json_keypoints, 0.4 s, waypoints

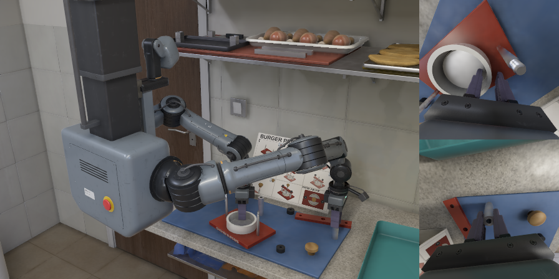R 590 -420 78, 0 0 -100, -97 -26 0, 21. L 463 -98 47, 0 0 -100, 81 59 0, 30. Base. Camera -685 -994 951, 68 63 -38, 67 -74 -3
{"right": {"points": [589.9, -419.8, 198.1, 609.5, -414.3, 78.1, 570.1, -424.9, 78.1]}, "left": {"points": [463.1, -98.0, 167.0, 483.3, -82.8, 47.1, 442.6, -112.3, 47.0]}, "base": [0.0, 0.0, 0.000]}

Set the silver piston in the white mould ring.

{"right": {"points": [589.7, -419.9, 198.2, 604.4, -415.7, 78.2, 575.0, -423.5, 78.2]}, "left": {"points": [464.8, -92.5, 219.8, 485.2, -77.6, 99.8, 444.2, -106.7, 99.8]}, "base": [0.1, 0.0, 0.000]}
